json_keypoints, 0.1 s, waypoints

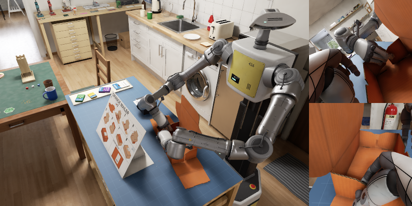R 514 -125 34, -53 10 -84, 21 98 -2, 0, tips 19 43 121, 20 57 123, 7 49 68, -10 46 59. L 640 1 85, -5 -42 -91, 11 90 -42, 54, tips 11 -3 134, 16 -99 136, 7 -47 80, -11 -44 72. Base. Camera 1076 748 992, -37 -72 -59, -89 46 -1
{"right": {"points": [578.5, -137.1, 134.4, 512.3, -135.2, 33.8, 516.4, -115.6, 33.5], "thumb": [18.6, 43.3, 121.1], "index": [19.5, 57.2, 122.7], "middle": [7.3, 48.7, 68.0], "ring": [-10.2, 45.9, 58.7]}, "left": {"points": [645.9, 51.5, 193.2, 644.4, 34.1, 68.9, 636.2, -32.3, 100.2], "thumb": [10.8, -2.7, 133.7], "index": [15.9, -98.6, 135.7], "middle": [6.6, -46.9, 80.3], "ring": [-11.1, -43.6, 71.6]}, "base": [0.0, 0.0, 0.000]}

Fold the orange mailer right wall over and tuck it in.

{"right": {"points": [581.2, -134.4, 120.1, 511.6, -135.4, 21.8, 515.4, -115.8, 20.9], "thumb": [20.4, 53.8, 117.3], "index": [21.5, 47.2, 117.7], "ring": [-11.1, 44.7, 61.5]}, "left": {"points": [647.7, 51.4, 192.3, 646.0, 33.7, 68.1, 637.9, -32.1, 99.2], "thumb": [10.5, -3.0, 133.7], "middle": [6.6, -46.9, 79.4]}, "base": [-0.1, 0.7, 0.000]}
